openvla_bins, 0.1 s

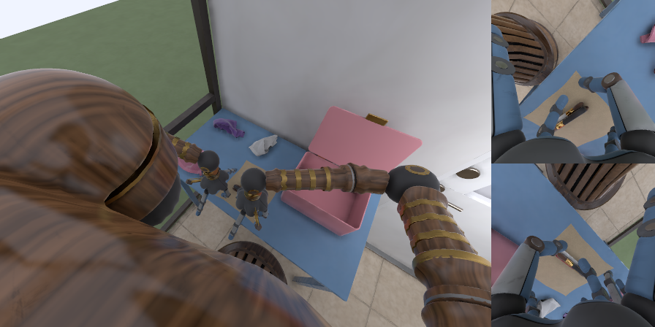R 25 204 784, 0 53 85, -82 -49 31, 38, tips 0 -29 179, 146 0 157, 0 29 179, -146 0 157. L -139 141 892, 0 53 85, -82 -49 30, 37, tips 0 28 179, 144 0 160, 0 -29 178, -144 0 160. Base. Head 35 58. Camera 1685, 0 -53 -85

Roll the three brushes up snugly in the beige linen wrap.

127 134 138 128 128 128 50 128 128 128 128 128 128 128 128 128 128 128 128 129 130 130 128 128 128 49 128 128 128 128 128 128 128 128 128 128 128 128 128 128 128 128 128
